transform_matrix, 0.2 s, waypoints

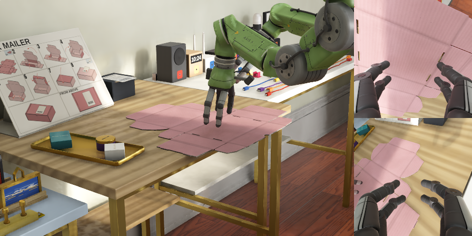R 629 -210 885, 44 47 -76, 57 -81 -17, 43, tips 19 -34 146, 18 24 144, -18 24 144, -18 -24 144. L 509 47 834, 14 1 -99, -33 94 -4, 99, tips 18 58 147, 18 -57 147, -18 -57 146, -18 57 146. Base. Camera -415 1338 1316, 61 -73 -29, -77 -64 -3
right matrix: 0.695 0.567 0.443 0.629 0.356 -0.806 0.473 -0.210 0.625 -0.171 -0.762 0.885; gripper: 0.043; thumb: 0.019 -0.034 0.146; index: 0.018 0.024 0.144; middle: -0.018 0.024 0.144; ring: -0.018 -0.024 0.144
left matrix: -0.935 -0.328 0.136 0.509 -0.330 0.944 0.007 0.047 -0.131 -0.039 -0.991 0.834; gripper: 0.099; thumb: 0.018 0.058 0.147; index: 0.018 -0.057 0.147; middle: -0.018 -0.057 0.146; ring: -0.018 0.057 0.146
base: 0.000 0.000 0.000

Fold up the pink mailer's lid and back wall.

right matrix: 0.800 0.440 0.408 0.625 0.166 -0.815 0.555 -0.209 0.577 -0.376 -0.725 0.885; gripper: 0.065; thumb: 0.019 -0.041 0.147; index: 0.018 0.040 0.146; middle: -0.018 0.040 0.146; ring: -0.018 -0.041 0.147
left matrix: -0.992 -0.118 0.040 0.485 -0.117 0.993 0.005 0.016 -0.041 0.000 -0.999 0.826; gripper: 0.100; index: 0.018 -0.058 0.146; middle: -0.018 -0.058 0.146; ring: -0.018 0.059 0.146
